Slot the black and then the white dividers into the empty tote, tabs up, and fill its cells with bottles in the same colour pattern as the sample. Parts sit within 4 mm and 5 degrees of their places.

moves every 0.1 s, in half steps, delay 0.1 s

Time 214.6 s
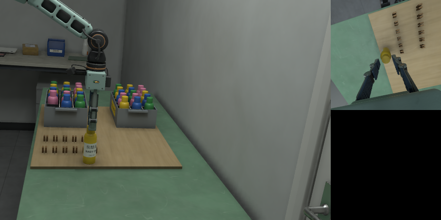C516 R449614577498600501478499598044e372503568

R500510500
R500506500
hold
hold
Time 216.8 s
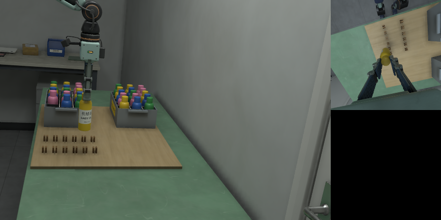C516 R439590593499600501478499597028e359489578

R448474584e463470542
R447478585e464472544
R445482586e464476544
R443486587e465480543
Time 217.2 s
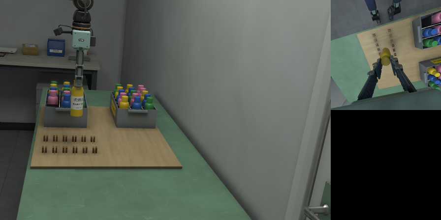C516 R428584611499600501478499598028e350482588

R442488585
R444490584
R443492583
R442494585
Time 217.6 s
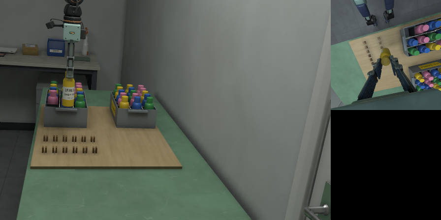C516 R416582630499600500478499598028e342478598

R441496584500498500500
R443498583
R445502581501500502500
R446506576
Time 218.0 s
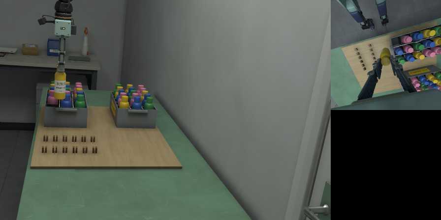C516 R403581649499600500477500597028e335476606

R457514560
R471520541e521504496
R487522520e525506491
R496518505
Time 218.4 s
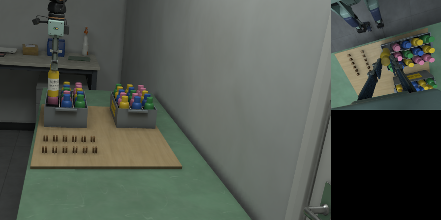C516 R394584663499600500477500597028e337476608

R500512500
R502506499
hold
hold
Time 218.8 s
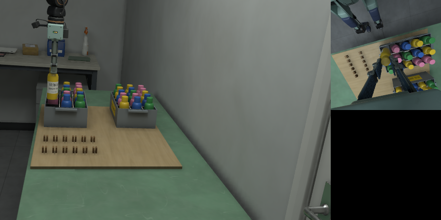C516 R393587664498600500477499597028e340477607

hold
R502514499
R502532499502500499500
R502554499
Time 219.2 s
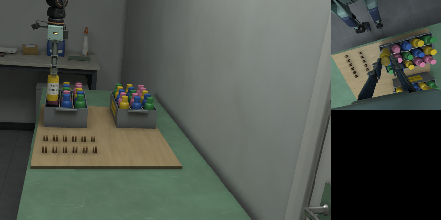C516 R393589663498600501477499597028e341477606

R500568500
R501574502
R501576502
R500564500
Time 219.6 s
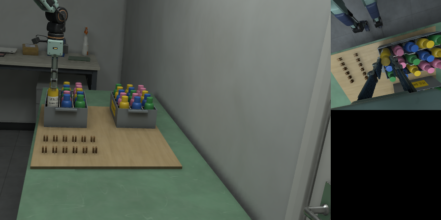C516 R394605663498600501477499597028e352481606

R500550500
R500530500
R500518500
R499508498
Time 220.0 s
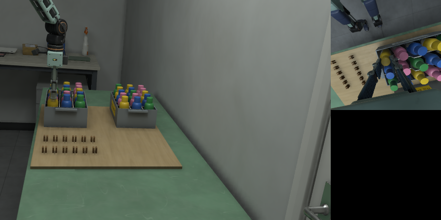C516 R394615663499600501477499597028e361485608

R500504500
hold
hold
R500500500
hold
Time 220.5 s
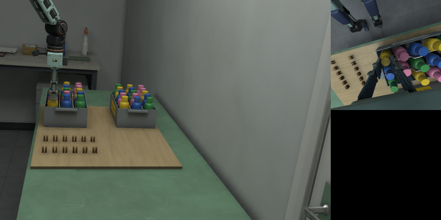C516 R394615663499600501477499597028e361485608

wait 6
R500500500500500500510
hold
R500502500
hold
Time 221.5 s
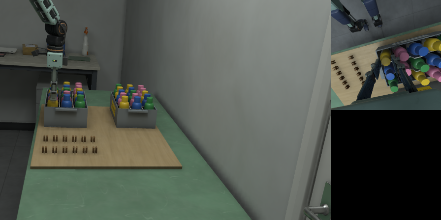C516 R394616663499600501477499597038e361485608

hold
R500498500
R500494500
R500486500
R500474500
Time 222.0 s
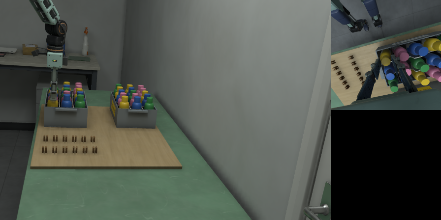C516 R394615663499600501477499597038e361485608

R500454500
R504438502500500500522
R509436506
R516442511
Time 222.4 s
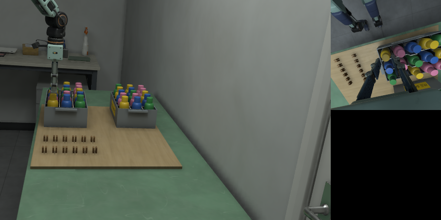C516 R394606664499600501477499597038e354482607

R525446517
R531452523
R533462527
R536470527e536514501
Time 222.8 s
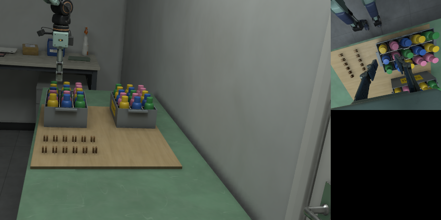C516 R399594667499600501477499597060e351481607

R538480528
R536488524
R521492515
R506496506
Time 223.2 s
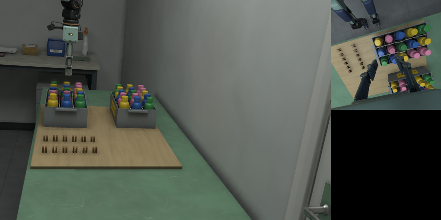C516 R407588673498600501477499597060e359484608

hold
R500500500
hold
hold
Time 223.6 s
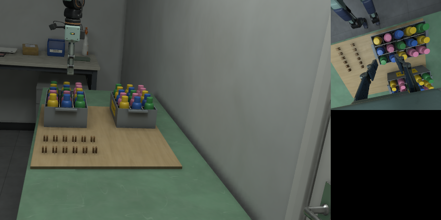C516 R408588674499600501477499597060e360484608

hold
hold
hold
hold
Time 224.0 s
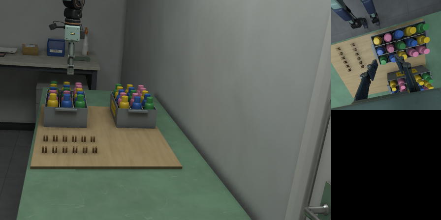C516 R408588674499600501477499597060e360484608

hold
hold
hold
hold
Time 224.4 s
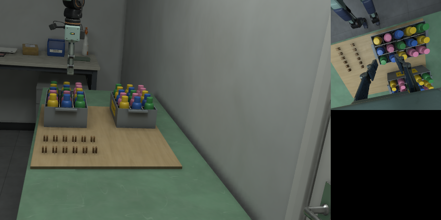C516 R408588674499600501477499597060e360484608

done
